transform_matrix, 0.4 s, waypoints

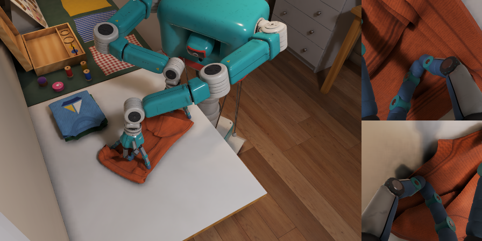R 339 5 13, 6 -1 -100, 100 2 6, 0, tips 0 -4 123, 82 0 119, 0 5 123, -84 0 118. L 628 6 19, 27 0 -96, 96 2 27, 0, tips 0 5 123, 80 0 120, 0 -3 124, -84 0 118. Base. Camera 1077 497 982, -55 -34 -76, -53 85 0
right matrix: -0.021 0.998 0.061 0.339 1.000 0.022 -0.007 0.005 -0.008 0.060 -0.998 0.013; gripper: 0.000; thumb: 0.000 -0.004 0.123; index: 0.082 0.000 0.119; middle: 0.000 0.005 0.123; ring: -0.084 0.000 0.118
left matrix: -0.019 0.963 0.267 0.628 1.000 0.019 0.001 0.006 -0.005 0.267 -0.964 0.019; gripper: 0.000; thumb: 0.000 0.005 0.123; index: 0.080 0.000 0.120; middle: 0.000 -0.003 0.124; ring: -0.084 0.000 0.118
base: 0.000 0.000 0.000

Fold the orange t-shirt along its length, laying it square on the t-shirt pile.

right matrix: -0.022 0.998 0.059 0.321 1.000 0.022 -0.008 0.004 -0.009 0.059 -0.998 0.013; thumb: 0.000 0.003 0.119; index: 0.078 0.000 0.121; middle: 0.000 -0.007 0.116; ring: -0.077 0.000 0.121
left matrix: -0.018 0.948 0.317 0.643 1.000 0.019 0.000 0.007 -0.006 0.317 -0.948 0.019; thumb: 0.000 -0.003 0.118; index: 0.077 0.000 0.122; middle: 0.000 0.010 0.116; ring: -0.081 0.000 0.120
